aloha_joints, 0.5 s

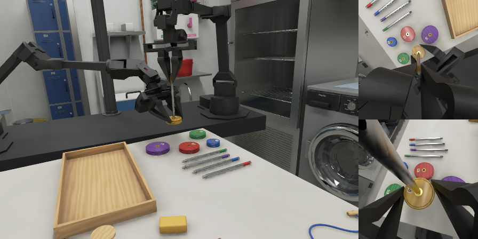R joints 77 50 47 -40 59 -117, 316 144 78, 63 31 -71, 46 -89 2, 47. L joints 53 9 80 -1 89 -165, 312 144 198, 3 -1 -100, -61 -79 -2, 7. Camera 1004 -85 294, -90 32 -29, 35 94 -5
[0.924, 0.158, 1.397, -0.023, 1.559, -2.878, 0.10, 1.345, 0.868, 0.820, -0.698, 1.022, -2.038, 0.71]

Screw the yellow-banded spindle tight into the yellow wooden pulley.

[0.924, 0.158, 1.397, -0.027, 1.559, -2.100, 0.30, 1.345, 0.868, 0.820, -0.699, 1.022, -2.044, 0.63]
